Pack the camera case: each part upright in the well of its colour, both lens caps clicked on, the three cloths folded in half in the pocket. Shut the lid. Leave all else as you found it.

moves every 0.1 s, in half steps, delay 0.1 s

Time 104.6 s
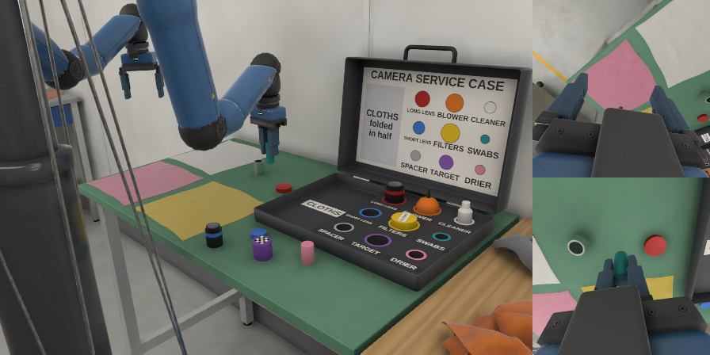C521 R501602559499600501566501425021e464563490 L404568616500600500600500491094e374535546

R557500426500500498500
R557500426
R557500426
R557498426
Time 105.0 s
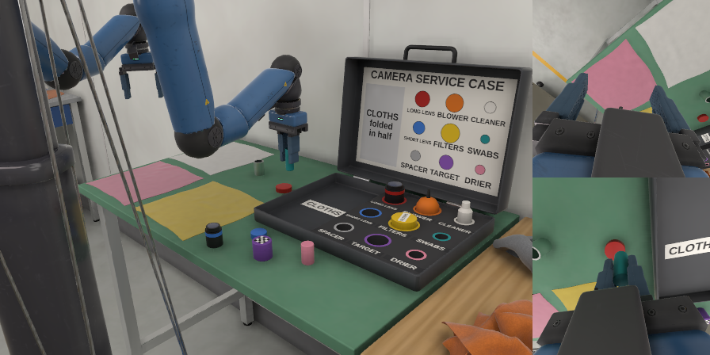C521 R513602543500600501566501425021e463564484 L404568615500600500600500491094e374535546

R557500426
R557500426
R559498426
R559498426498500498500
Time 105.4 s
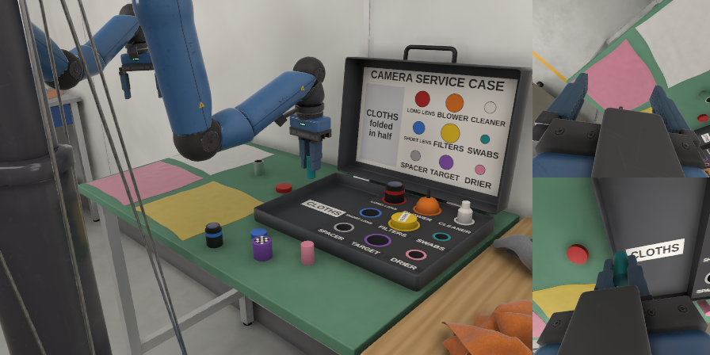C521 R526602526500600501566501425021e463564481 L404568616500600500600500491094e374535546

R557500426
R557500426
R559498426
R559498426
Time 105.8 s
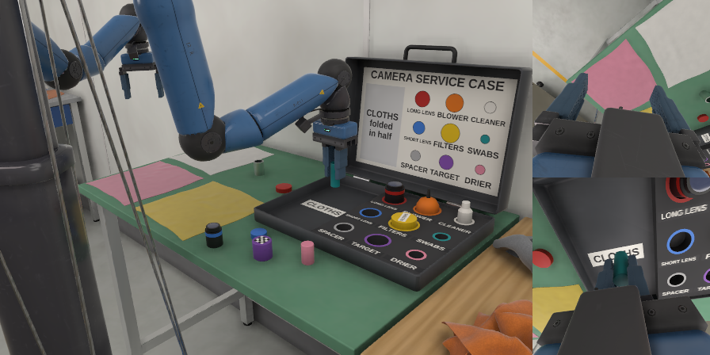C521 R539602510500600501566500425021e467563480 L404568616500600500600500491094e374535546

R559500426
R559500426
R560498428
R558498428
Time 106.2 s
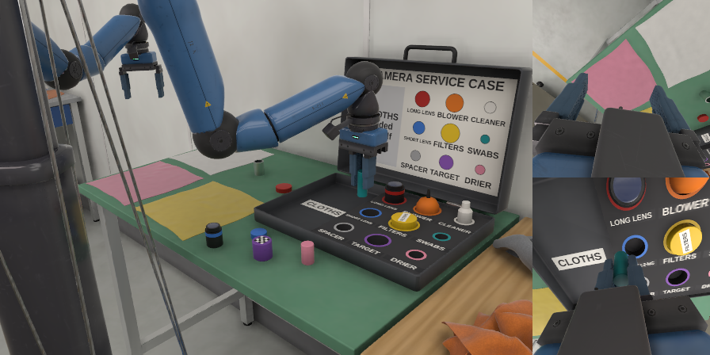C521 R552602494500600501566500425021e475562479 L404568616500600500600500491094e374535546

R557500426
R559500426
R559500426
R560502428
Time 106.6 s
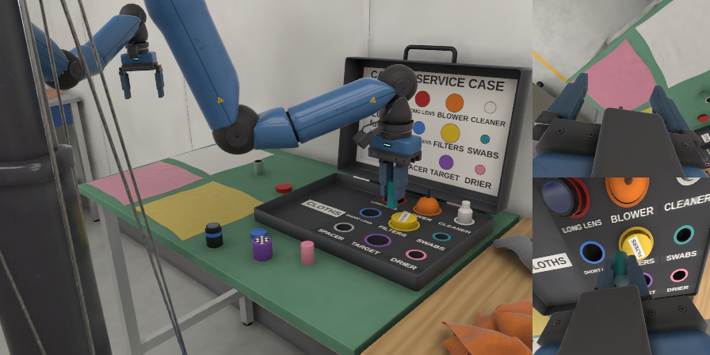C521 R566602475500600500566500425021e486559475 L404568616500600500600500491094e374535546

R560504430
R561506434
R549506446
R533504461
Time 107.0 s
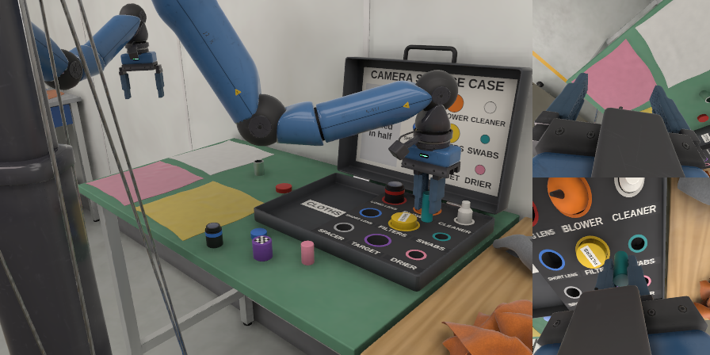C521 R577604463500600500566501425021e498553471 L404568615500600500600500491094e374535546

R517500481
R505498495
hold
hold
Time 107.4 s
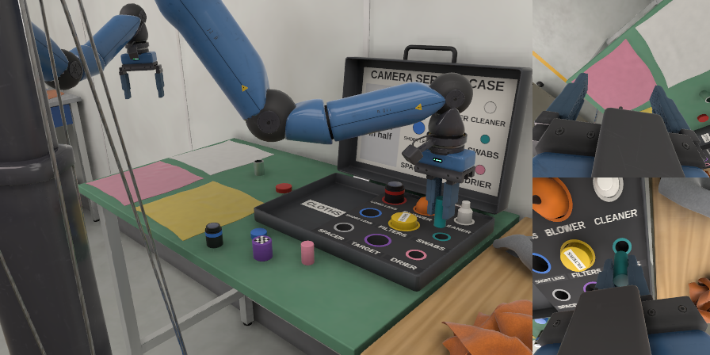C521 R579604461500600500566500425021e500552470 L404568616500600500600500491094e374535546

R502504502
R504512501
R506518501
R507522503500498500500
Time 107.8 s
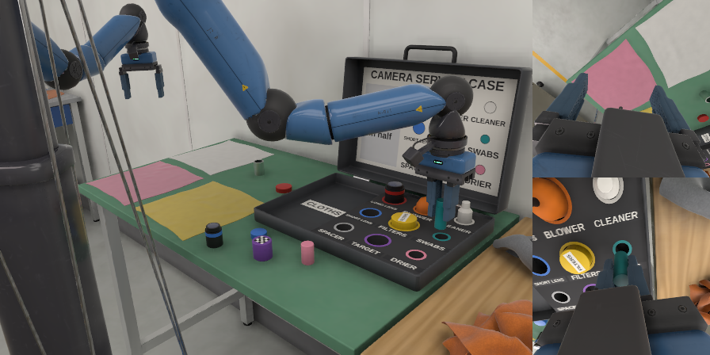C521 R580607461500600500566500425021e501552470 L404568615500600500600500491094e374535546

R504520501
R502514500
R500508500
hold
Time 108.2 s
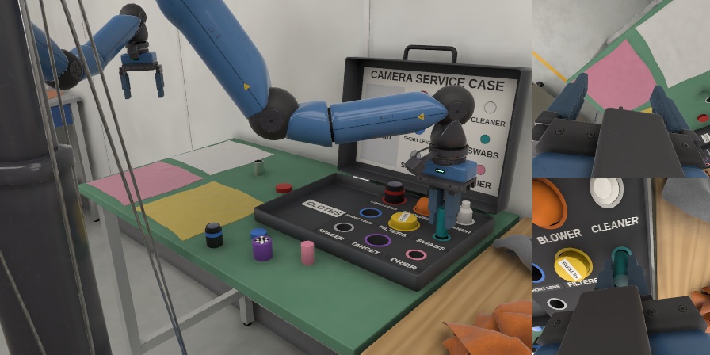C521 R581610461500600500567500426021e501552470 L404568616500600500600500491094e374535546

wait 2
R500500500
R500504500
R500508498
R500510498
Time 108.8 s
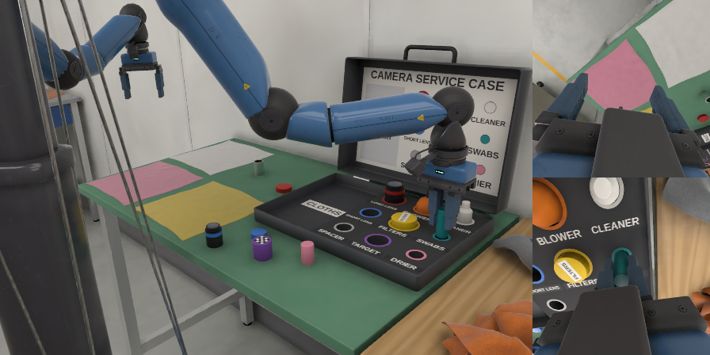C521 R581611461500600500567500426021e501552470 L404568616500600500600500491094e374535546

R500512500
R500510500
R500508500500502500500
R500508500
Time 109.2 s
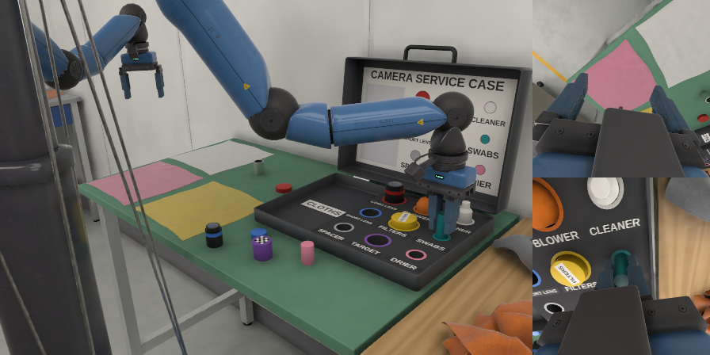C521 R581613461500600500567500425021e501552470 L404568616500600500600500491094e374535546

R500508500
R500510500
R500510498
R500508498
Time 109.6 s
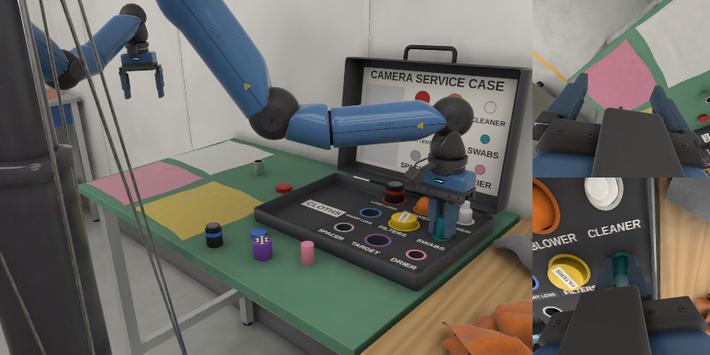C521 R581615461500600500566500425021e502551470 L404568616500600500600500491094e374535546

R500506500
hold
hold
hold
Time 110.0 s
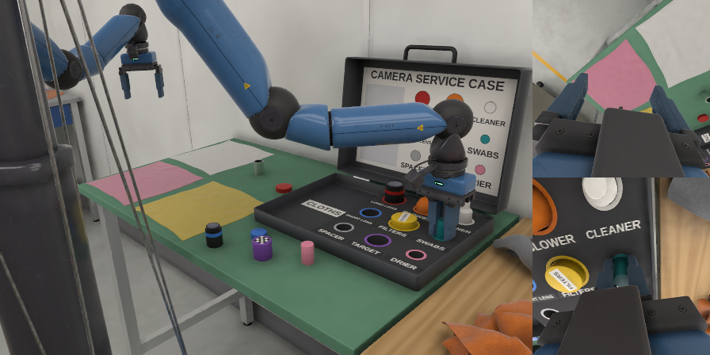C521 R581616461500600500566500425021e502551470 L404568615500600500600500491094e374535546

R500504500500500500515
hold
hold
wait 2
R500500500
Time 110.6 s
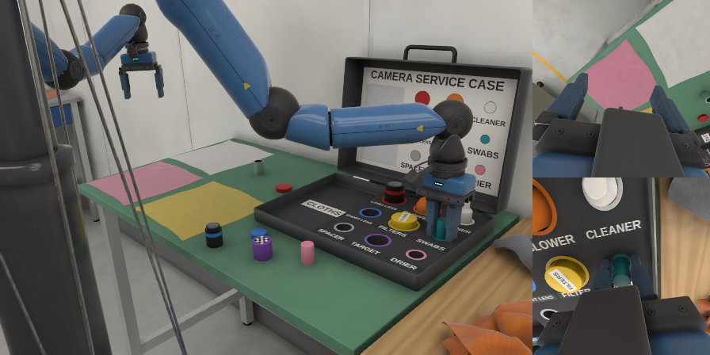C521 R581616461500600500566500425036e502551470 L404568616500600500600500491094e374535546

hold
hold
R500486500
R500470500
R498454500
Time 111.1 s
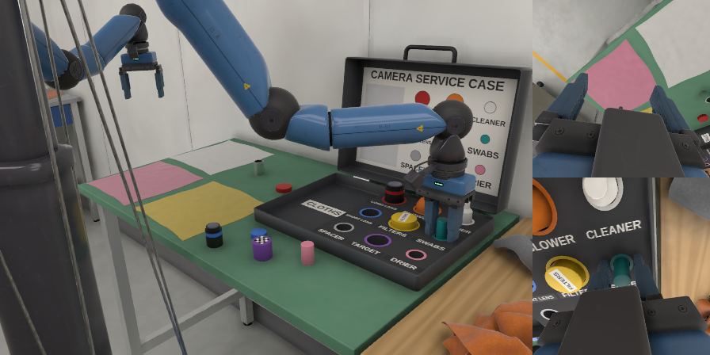C521 R581614461500600500566500425036e501552470 L404568616500600500600500491094e374535546

R496446501
R496450501
R496464501
R498482500
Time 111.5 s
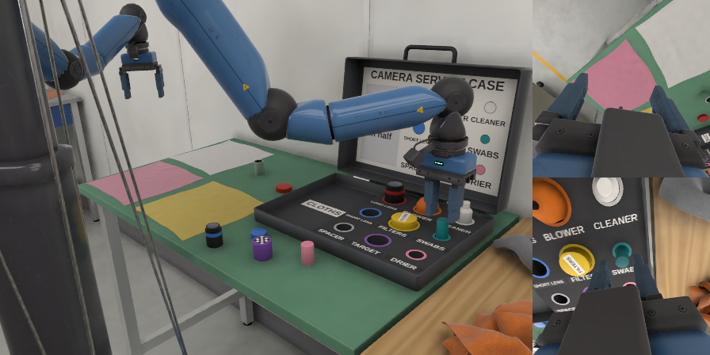C521 R580604461500600500566500425036e501552470 L404568616500600500600500491094e374535546

hold
hold
R486500515502498500500
R474498533502498500504
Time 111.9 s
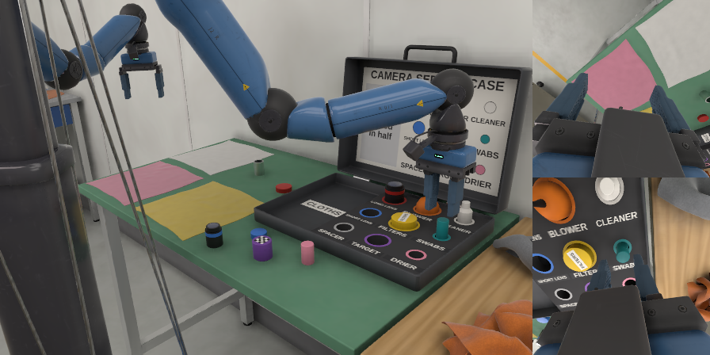C521 R580603462500600500566500425036e500553470 L404568616500600500600500491094e374535546

R459500550
R447500565500500500507
R442500572
R442500572500500502510
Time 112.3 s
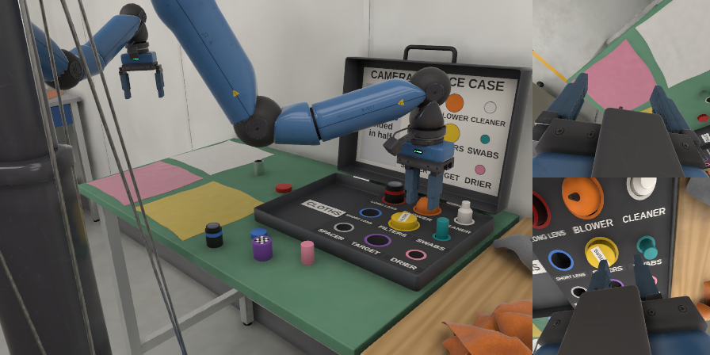C521 R570602474501600500567500425043e489558475 L404568616500600500600500491094e374535546

R444502570
R444502570
R444502571
R444502571
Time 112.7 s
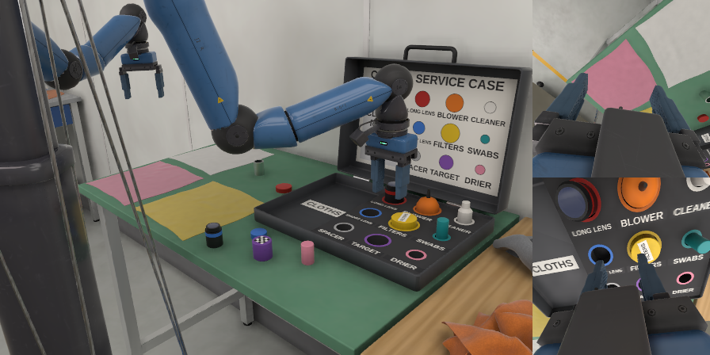C521 R556603492500600500567500425047e479561479 L404568615500600500600500491094e374535546

R444502571
R446502571
R446504571
R446504571
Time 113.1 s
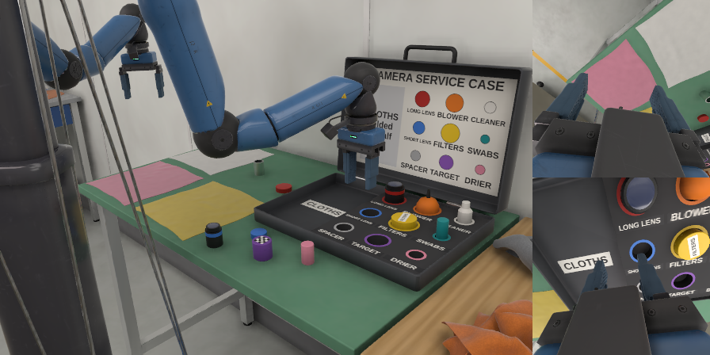C521 R545603505500600500567500425047e471563480 L404568616500600500600500491094e374535546

R446504571
R446504571
R445504573
R445504573
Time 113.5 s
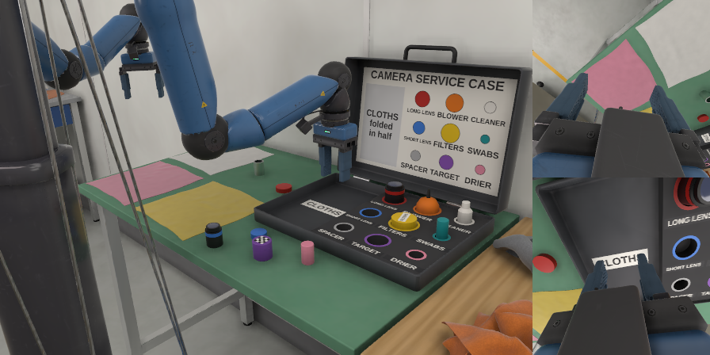C521 R533604521500600500567500425047e466563481 L404568616500600500600500491094e374535546

R446504571
R446504571
R447504573
R447504573
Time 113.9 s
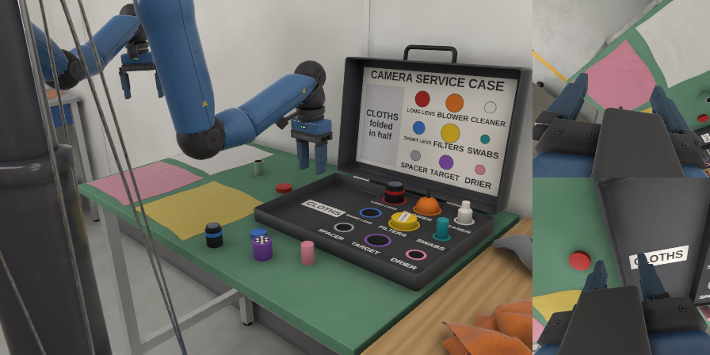C521 R521605537500600500567500425047e464563484 L404568616500600500600500491094e374535546

R447502573
R447502573
R447504573
R447504573
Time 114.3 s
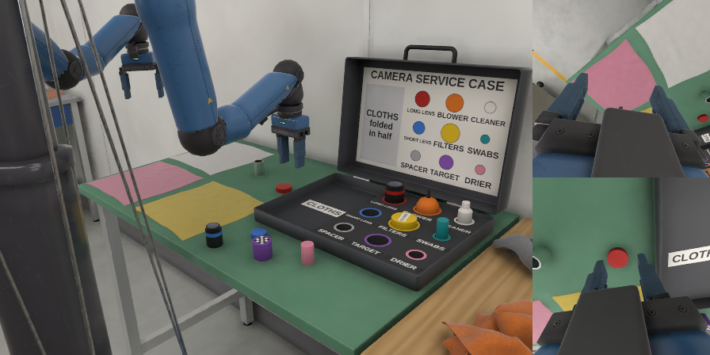C521 R509606553500600500567500425047e465563489 L404568616500600500600500491094e374535546

R447502573
R447502573
R446504571
R448502569
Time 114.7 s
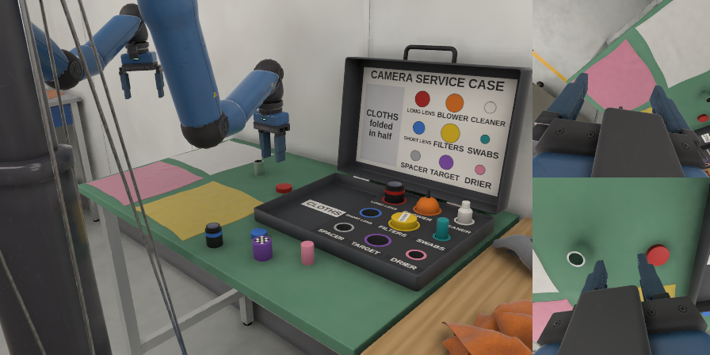C521 R497607570500600500567500425047e465561498 L404568616500600500600500491094e374535546

R458502557
R469500540
R483500519
hold
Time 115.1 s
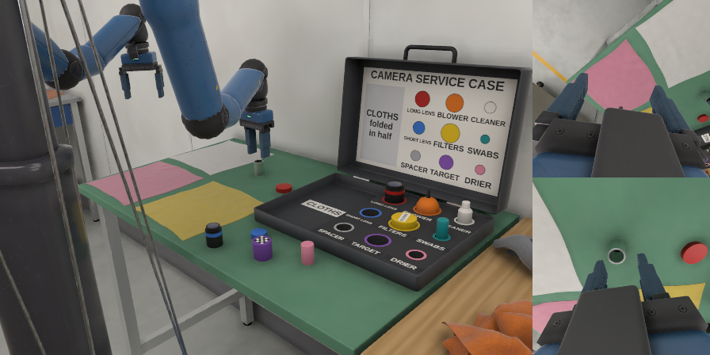C521 R488608581500600500567500425047e464559505 L404568616500600500600500491094e374535546

hold
hold
hold
hold
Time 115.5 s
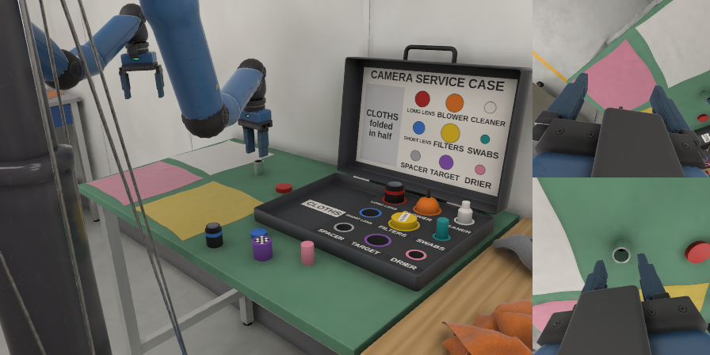C521 R488608581500600501567500425047e464559505 L404568615500600500600500491094e374535546

R502508502
R504520501
R504530501
R502538502
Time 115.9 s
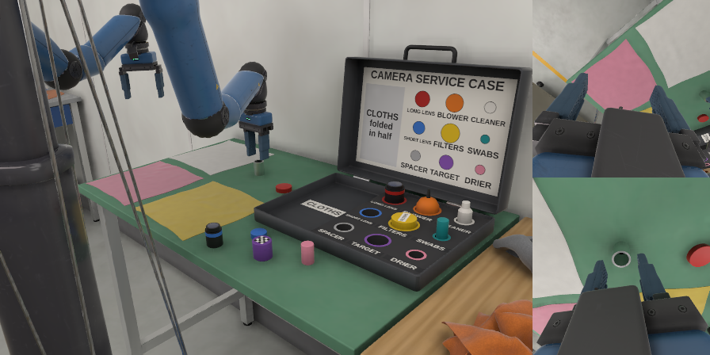C521 R489612581500600500567500426047e465559505 L404568616500600500600500491094e374535546

R502534502
R500522500500500500500
R500510500
hold
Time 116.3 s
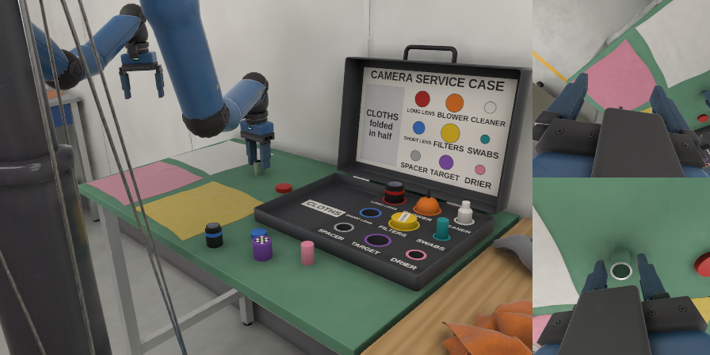C521 R489617581500600500567500426047e465559505 L404568616500600500600500491094e374535546

hold
R500500498500500500460
R500500498500500500460
R500500500500500500460
hold
R498498500500500500460
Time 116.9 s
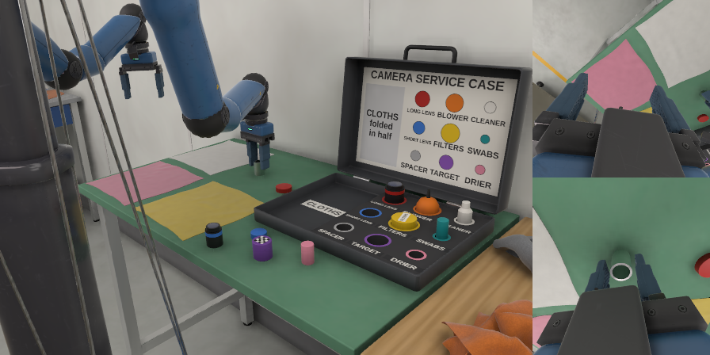C521 R489617581500600500567500426029e465559505 L404568616500600500600500491094e374535546

hold
hold
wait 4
R501480496
R504460491
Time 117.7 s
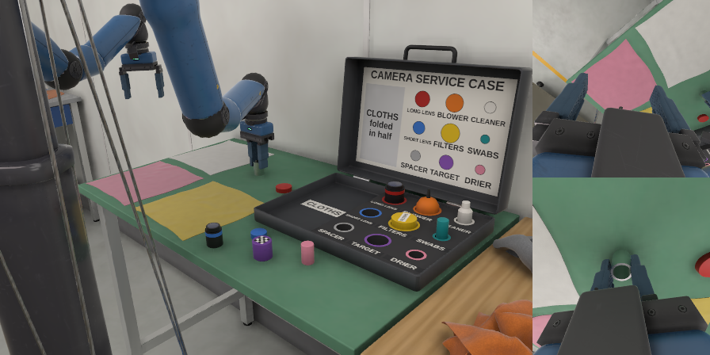C521 R489617581500600500567500426029e465559505 L404568616500600500600500491094e374535546

R511448471
R519448450498502500500
R528466432
R534488420
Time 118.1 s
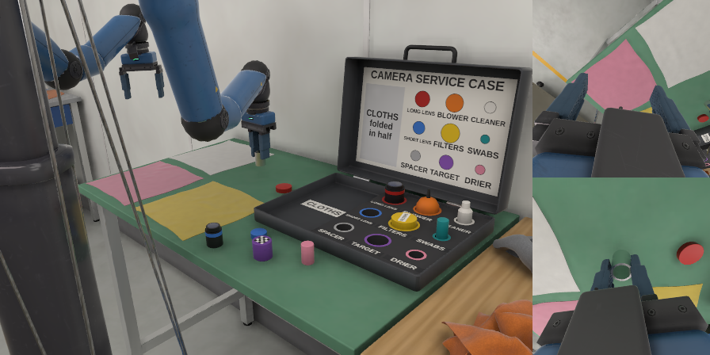C521 R492606573500600500566500425029e464561498 L404568616500600500600500491094e374535546

R537498416
R537500416
R537500416
R535500416
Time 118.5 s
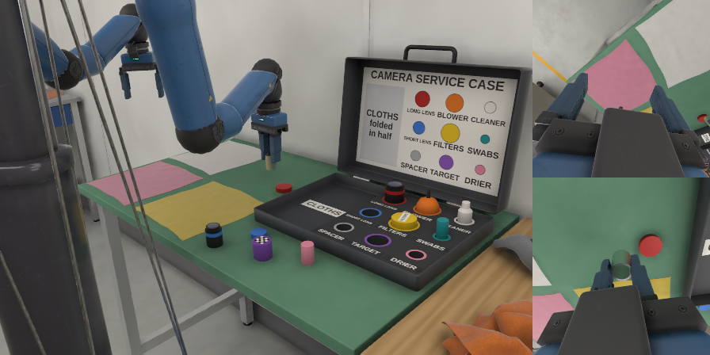C521 R500606555499600500566501425029e462563485 L404568616500600500600500491094e374535546

R535500416
R537498414
R537498416
R535500416
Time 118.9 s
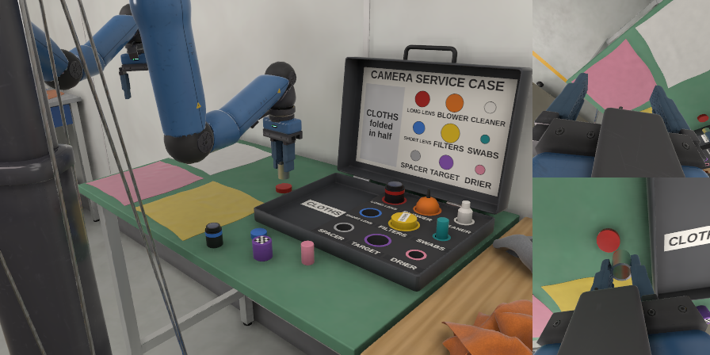C521 R508605536499600500566501425029e457564477 L404568616500600500600500491094e374535546

R535500416
R537500416
R537500416
R537500416
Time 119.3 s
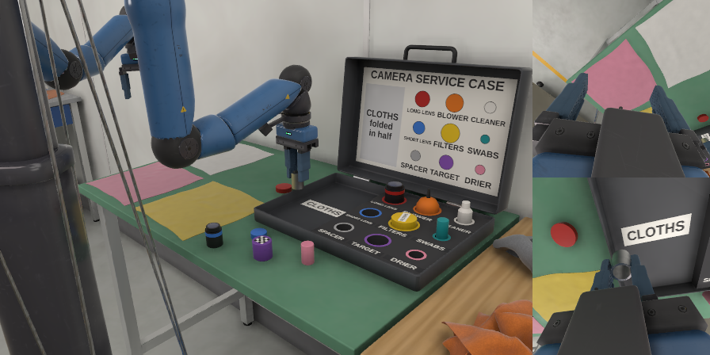C521 R516605518499600500566501425029e452564473 L404568616500600500600500491094e374535546

R537500416
R537500416
R537500416
R537500416498500498500
